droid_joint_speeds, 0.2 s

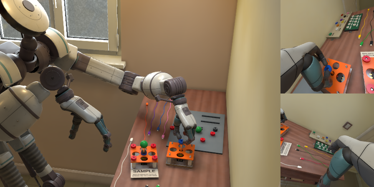R joints 83 65 -30 126 -112 98 -135, 618 -331 319, 0 0 -100, 100 0 0, 119, tips 21 -14 152, 30 130 154, 6 130 155. L joints 79 33 -43 92 56 -76 12, 832 110 100, -4 -7 -100, -87 50 0, 9, tips 24 -35 134, 26 -75 136, 9 -55 84. Torso joints 465. Base. Camera 1216 -1279 1059, -35 82 -45, 92 40 1

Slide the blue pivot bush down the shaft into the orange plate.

[0.00, 0.00, 0.00, 0.00, 0.00, 0.00, 0.00, 0.00, 0.000, 0.000, 0.000, 0.000, 0.000, 0.000, 0.000, 0.000, 0.000, -0.01, -0.01, -0.01, -0.01, -0.01, 0.02, 0.00, 0.95, 0.000, 0.000, 0.000, 0.000, 0.000, 0.000, 0.000, 0.000, 0.000, 0.000, 0.000, 0.000, 0.00]
